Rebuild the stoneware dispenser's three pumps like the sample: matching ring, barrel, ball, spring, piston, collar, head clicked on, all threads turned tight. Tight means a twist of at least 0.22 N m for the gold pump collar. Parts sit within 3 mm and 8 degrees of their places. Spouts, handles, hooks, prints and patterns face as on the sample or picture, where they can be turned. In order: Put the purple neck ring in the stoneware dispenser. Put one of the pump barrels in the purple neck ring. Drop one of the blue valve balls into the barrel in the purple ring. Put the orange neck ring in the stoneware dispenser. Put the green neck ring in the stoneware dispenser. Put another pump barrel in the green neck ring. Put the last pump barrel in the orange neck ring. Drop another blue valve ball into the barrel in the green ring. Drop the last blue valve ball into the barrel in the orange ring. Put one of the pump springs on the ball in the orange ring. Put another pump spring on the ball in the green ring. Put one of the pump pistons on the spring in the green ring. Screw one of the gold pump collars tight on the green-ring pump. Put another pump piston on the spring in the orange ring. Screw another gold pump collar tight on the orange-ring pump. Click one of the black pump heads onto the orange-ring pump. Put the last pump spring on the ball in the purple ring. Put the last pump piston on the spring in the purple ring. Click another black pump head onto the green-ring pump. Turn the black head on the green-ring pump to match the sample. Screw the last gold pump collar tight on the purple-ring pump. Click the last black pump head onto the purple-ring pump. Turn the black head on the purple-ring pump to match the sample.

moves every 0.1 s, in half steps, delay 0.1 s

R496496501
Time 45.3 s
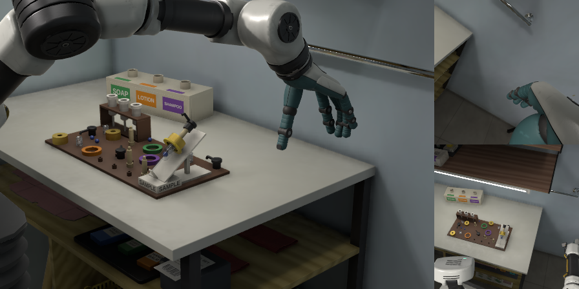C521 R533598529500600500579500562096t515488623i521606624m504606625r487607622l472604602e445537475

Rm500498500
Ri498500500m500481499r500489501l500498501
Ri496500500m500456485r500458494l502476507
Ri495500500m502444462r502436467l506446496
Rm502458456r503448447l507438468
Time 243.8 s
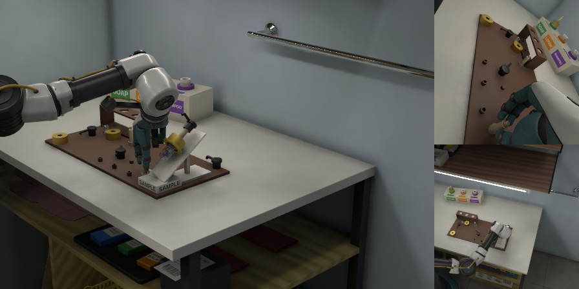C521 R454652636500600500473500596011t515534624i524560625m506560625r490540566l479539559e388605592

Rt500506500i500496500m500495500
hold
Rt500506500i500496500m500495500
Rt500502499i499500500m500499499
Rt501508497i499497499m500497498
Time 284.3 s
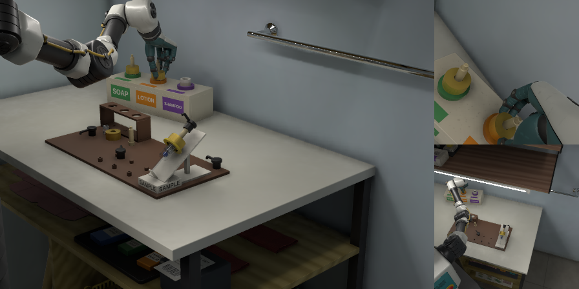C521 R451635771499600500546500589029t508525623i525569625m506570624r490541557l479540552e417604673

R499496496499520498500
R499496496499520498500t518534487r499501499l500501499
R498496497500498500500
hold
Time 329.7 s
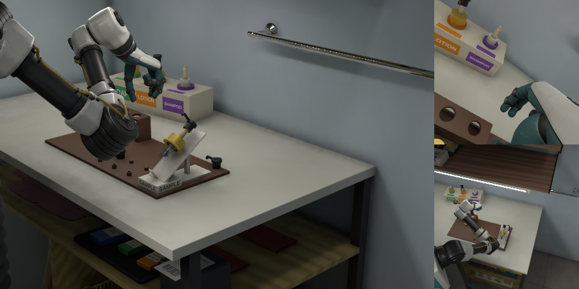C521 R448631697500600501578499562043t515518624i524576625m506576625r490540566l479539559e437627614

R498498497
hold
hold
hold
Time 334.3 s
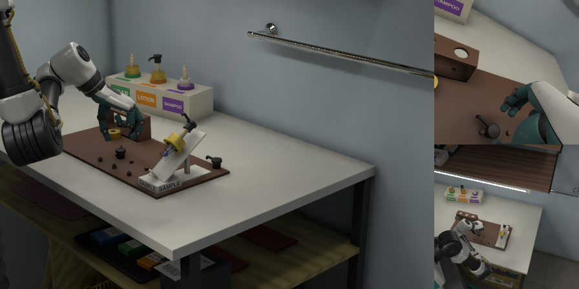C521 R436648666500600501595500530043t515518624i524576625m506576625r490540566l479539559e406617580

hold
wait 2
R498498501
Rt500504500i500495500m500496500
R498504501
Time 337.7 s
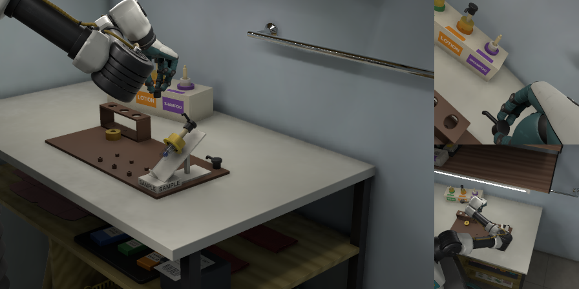C521 R459623695500600500558500581016t515528624i524559625m506561625r490541557l479541551e449586595

R550458570500458500500
R550460570500464500500
R547464567502468499500
R535472551502476499500
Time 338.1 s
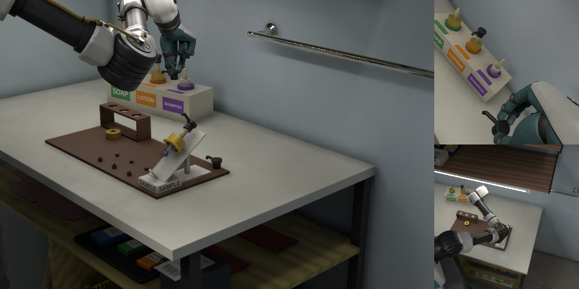C521 R467616707500600499536501593016t515528624i524559625m506561625r490542556l478542551e449586609

R522480533502484499500
R508488514
Rt501515496i499492497m500493497r500501500
Rt500512497i499493498m500495498
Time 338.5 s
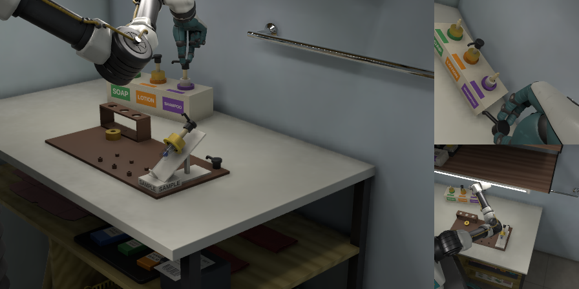C521 R474612717500600500522500597016t515528624i524559625m505561625r490542556l478542551e445586620

hold
hold
hold
hold
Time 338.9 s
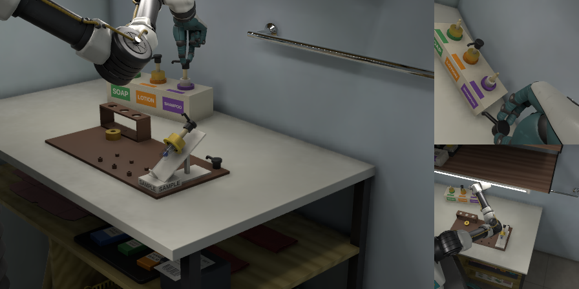C521 R474612717500600500522500597017t514528624i524559625m506561625r490543556l478542551e445586620

R500496497
hold
hold
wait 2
B504504500
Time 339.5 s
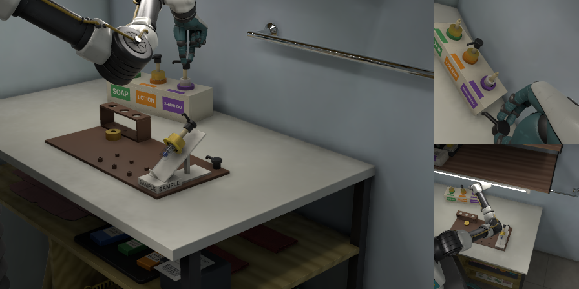C521 R475612717500600500522500597017t514528624i524559625m506561625r490543556l478542551e445586620

B511512500
B520521500
B528529500
B536536500
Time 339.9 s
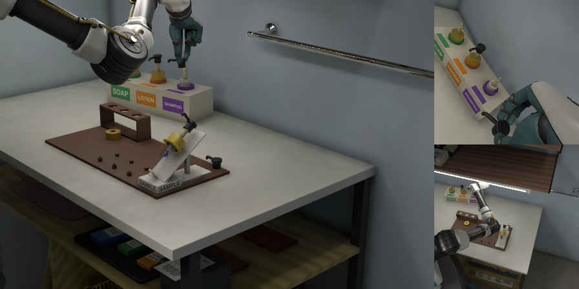C521 R470611721500600501522499597017t514528624i524559625m506561625r490543556l478542551e441586624

B541542500
B546546500
B547548500
B549550500
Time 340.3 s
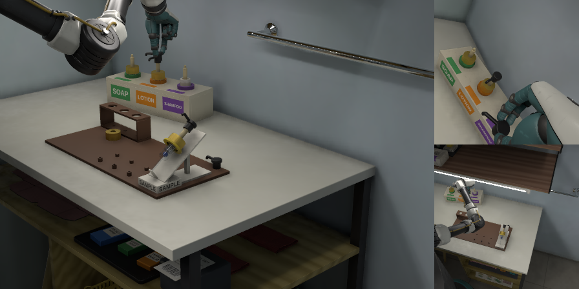C521 R452611740500600500522500597017t514528624i524559625m506561625r490543556l478542551e426586641

B548549500
B546547500
B542543500
B536536500
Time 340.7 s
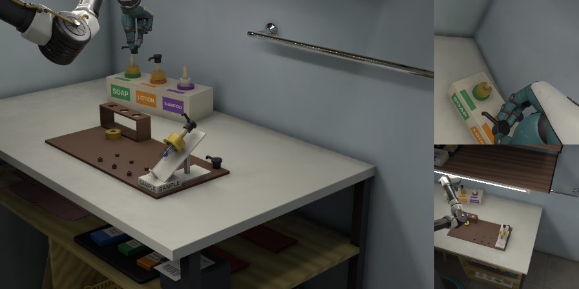C521 R434612761500600500522500597017t514528624i524559625m506561625r490543556l478542551e407586662

B530530500
B522522500
B513514500
hold
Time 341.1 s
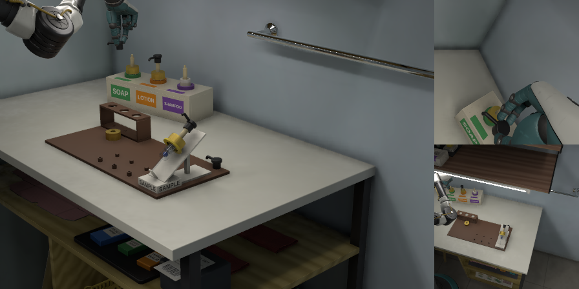C521 R423612773500600500522500597017t514528624i524559625m506561625r490543556l478542551e395586674

hold
hold
hold
Rt502512497i498492497
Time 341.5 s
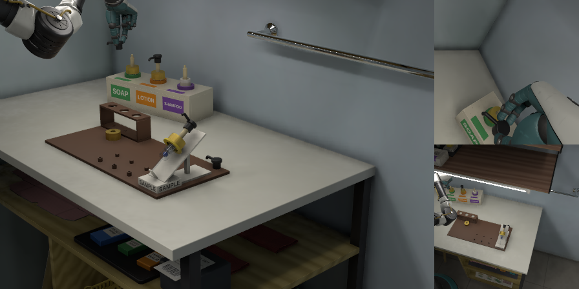C521 R423612772500600500522500597017t514528624i524559625m506561625r490543556l478542551e394586676

hold
hold
hold
hold
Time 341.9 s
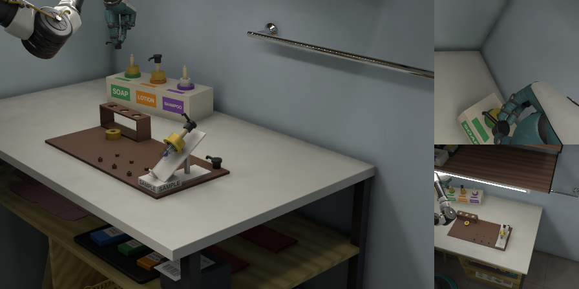C521 R422612773500600500522500597017t515528624i523559625m506561625r490543556l478542551e393586676

R504498505500498500500
R509498516500494500500
R519502533500488500500
R529504543500482500500
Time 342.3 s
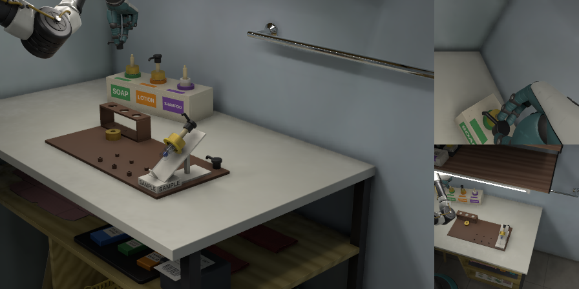C521 R424612775500600500520500598017t515528624i523559625m506561625r490543556l478542551e392586679

R532506546500482500500t501513497
R528504541502486499500t501515496i499491497m500494498
R520502530502492499500t502517495i499490496m500493497
R513498520t502518495
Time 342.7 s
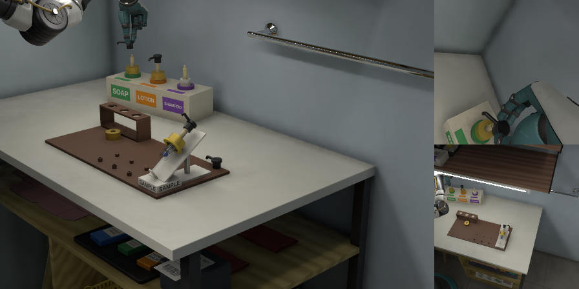C521 R430614784499600500510500600017t515528624i523559625m506561625r490543556l478542551e387583693

R504496509i498490496
Rt502512497i498493497m500495498
hold
hold
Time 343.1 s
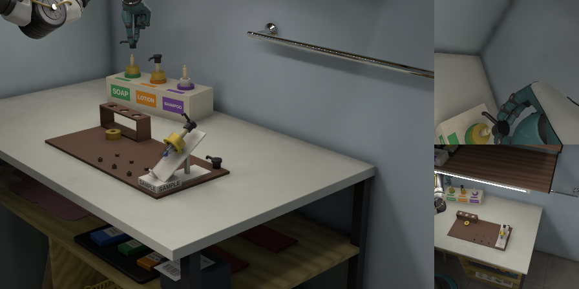C521 R432614787500600500508500600017t515528624i524558625m506561625r490543556l478542551e385580699

hold
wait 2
R495496496
hold
hold
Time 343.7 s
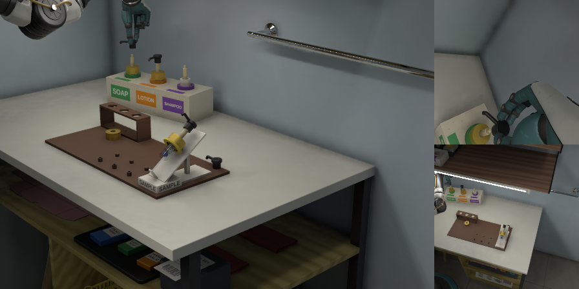C521 R431614787500600501508500600017t515528624i524559625m506561625r490543556l478542551e385580698

hold
R496502498
R497508500501500502500
R494516499504500502500
R494518499504500502500
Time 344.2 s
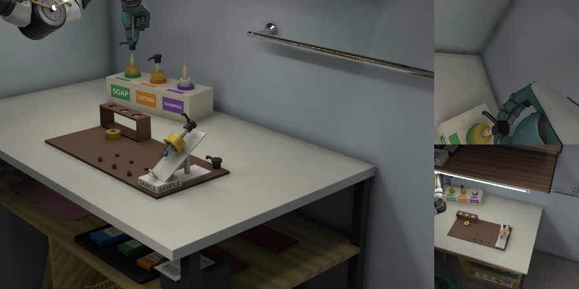C521 R431616787499600501508499600017t515528624i524559625m506561625r490543556l478542551e385581698

R496516498
R497512500
R496508498
R495506496
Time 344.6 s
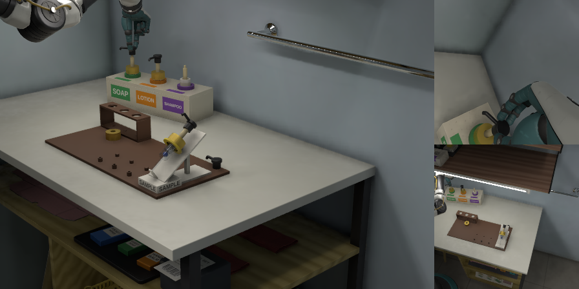C521 R431619787498600502508498600017t515528624i524558625m506561625r490543556l478542551e385582698

R496504495t501513497
Rt501515496i498491497
Rt501517495m500494498
Rt501518495i498490497m500493498
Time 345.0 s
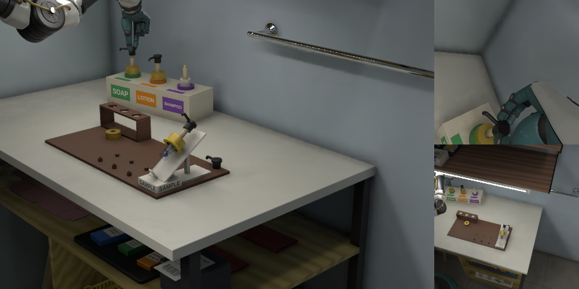C521 R431620787499600503508497600017t515528624i524558625m506561625r490543556l478542551e385582697

Rt502518495
R498506497t503526491i498486494m500489495
R495512496t503529489i497485493m500487494
R494520495t504531489i497483493m499486494
